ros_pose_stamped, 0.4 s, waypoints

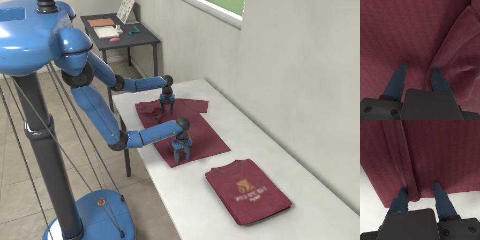R 509 -219 22, 0 0 -100, 100 0 0, 48. L 614 240 22, 0 0 -100, -85 53 0, 48. Base. Camera 19 -1251 1050, 35 75 -56, 91 -41 2
right_pose: {position: {x: 0.5089, y: -0.2194, z: 0.0220}, orientation: {x: -0.706, y: -0.709, z: 0.001, w: 0.002}}
right_gripper: {position: 0.0476}
left_pose: {position: {x: 0.6137, y: 0.2398, z: 0.0223}, orientation: {x: 0.484, y: -0.875, z: -0.002, w: 0.001}}
left_gripper: {position: 0.0476}
base: {forward: 0.0000, left: 0.0000, turn_left: 0.000}

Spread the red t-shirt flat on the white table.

right_pose: {position: {x: 0.5374, y: -0.2197, z: 0.0215}, orientation: {x: -0.706, y: -0.708, z: 0.001, w: 0.002}}
left_pose: {position: {x: 0.6409, y: 0.2232, z: 0.0224}, orientation: {x: 0.484, y: -0.875, z: -0.001, w: 0.000}}
base: {forward: 0.0001, left: 0.0000, turn_left: 0.000}
